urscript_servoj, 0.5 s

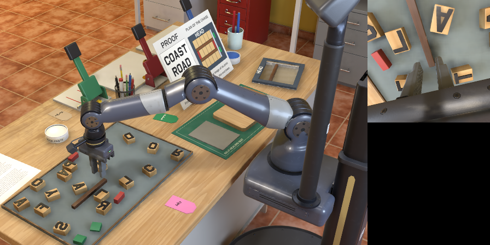R joints -41 69 30 0 81 -49, 555 434 71, 0 0 -100, 100 0 0, 24. Torso joints 445. Base. Camera -412 1383 1189, 45 -68 -57, -83 -55 0
servoj([-0.7192, 1.2070, 0.5210, 0.0008, 1.4089, -0.8534])
rq_move(200)
set_torso([0.445])
set_base([0.000, 0.000, 0.0000])

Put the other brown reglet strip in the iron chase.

servoj([-0.7293, 1.2406, 0.4828, 0.0001, 1.4153, -0.8435])
rq_move(204)
set_base([0.000, 0.000, 0.0001])
